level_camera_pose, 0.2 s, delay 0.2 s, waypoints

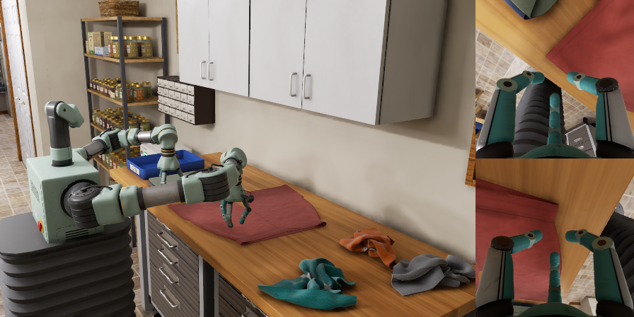R -13 684 1533, -1 100 0, -97 0 -23, 42, tips 0 -31 146, 24 14 146, -25 14 146. L -294 665 1834, -1 100 0, 97 1 23, 42, tips 0 31 146, 24 -14 146, -24 -14 146. Base. Camera 765, 0 28 96, 100 -1 0
R497671633499600500403500477042t500500500i500500500m500500500 L427666709499600500597501523042t500500500i500500500m500500500 B500500500

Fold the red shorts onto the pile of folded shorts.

R504679634500600500413500451050t500498500i504503501m495502501 L432678711500600500587500549049t500502500i504497501m496497501
